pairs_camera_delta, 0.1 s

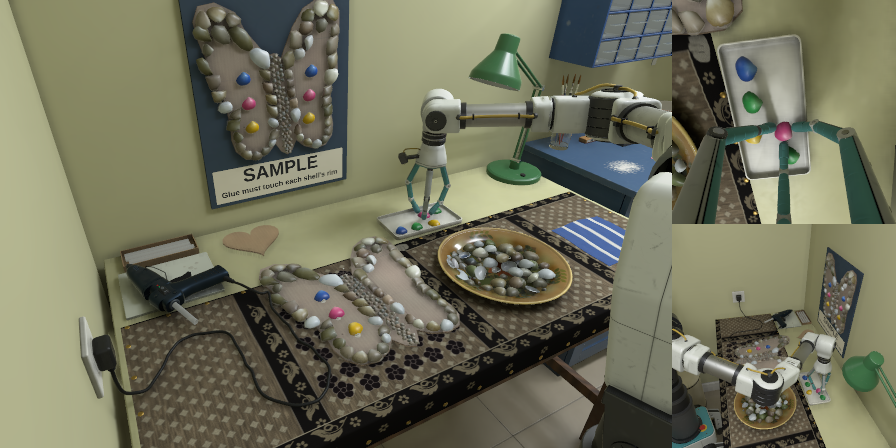R 242 -33 1268, -1 85 52, 20 -51 84, 27, tips 0 -20 199, 17 10 199, -17 9 199. Base. Camera 645, 0 -85 -52

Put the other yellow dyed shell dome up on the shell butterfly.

position x=+0 y=+0 z=+0 grip=-2 thumb thumb_x=+0 thumb_y=+2 thumb_z=+0 index index_x=-1 index_y=+0 index_z=+0 middle middle_x=+1 middle_y=-1 middle_z=+0 | base forward=+0 left=+0 turn_left=+0.0
